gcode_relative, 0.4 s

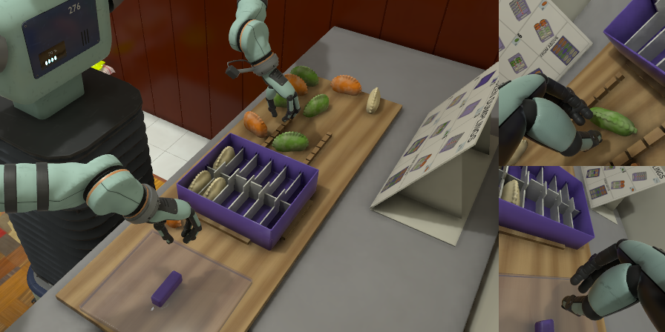R 517 -181 127, 0 0 -100, 62 78 0, 15, tips 13 26 105, 18 53 106, 3 53 105. L 483 257 106, -1 0 -100, -100 -5 1, 16, tips 13 -25 104, 17 -52 105, 4 -54 105. Base. Camera 929 -603 842, -38 62 -68, 85 53 1

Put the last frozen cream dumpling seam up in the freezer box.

T1 G91 G1 X0.0 Y0.3 Z0.0 A0.0 B0.0 C0.0 S14.7
T2 G91 G1 X42.6 Y86.3 Z-0.1 A0.1 B0.0 C1.8 S12.1
T2 M100 (thumb) 0.1 -2.7 0.3
T2 M100 (middle) 0.0 1.1 0.0
